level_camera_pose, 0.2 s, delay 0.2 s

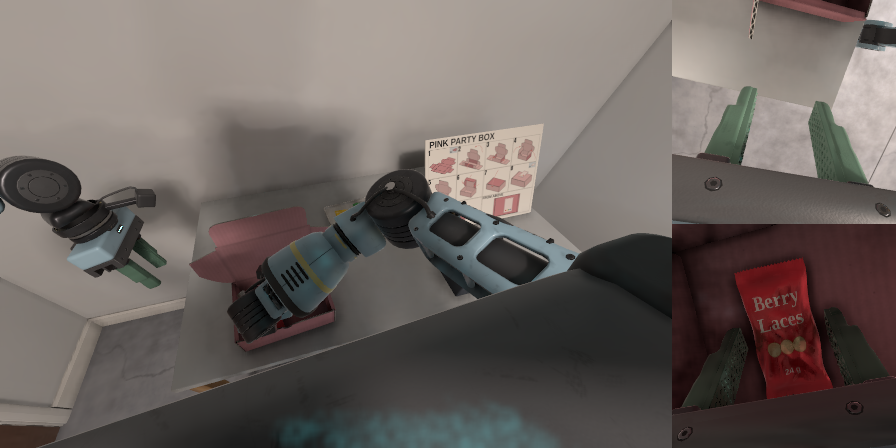R -166 612 238, -12 92 38, 95 -1 31, 59. L -346 406 236, 23 97 -6, 30 -13 -95, 41. Base. Head -17 49. Camera 1416, 0 75 66, 100 0 0
R458653309488592538595499531059 L413601309523597494530487405041 B500500500 E500500

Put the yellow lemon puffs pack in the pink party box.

R465642312 E501500
